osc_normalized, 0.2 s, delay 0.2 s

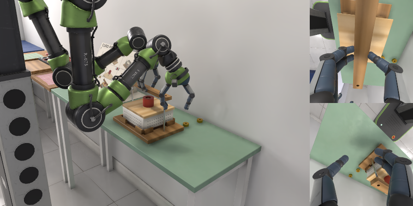R 399 -292 201, 0 0 -100, -68 73 0, 62, tips 0 -40 145, 12 39 146, -12 39 146. L 458 -55 196, -5 0 -100, 100 -3 -5, 27, tips 0 22 144, 12 -22 146, -12 -22 146. Base. Camera -315 -993 631, 60 70 -39, 76 -65 1

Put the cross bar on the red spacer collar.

[0.000, 0.000, 0.000, 0.000, 0.000, 0.000, 0.02, 0.000, 0.000, 0.000, 0.000, 0.000, 0.000, 0.000, 0.000, 0.000, -0.002, 0.005, -0.032, 0.000, 0.000, 0.000, 0.80, 0.000, 0.000, 0.000, 0.000, 0.000, 0.000, 0.000, 0.000, 0.000, 0.000, 0.000, 0.000]
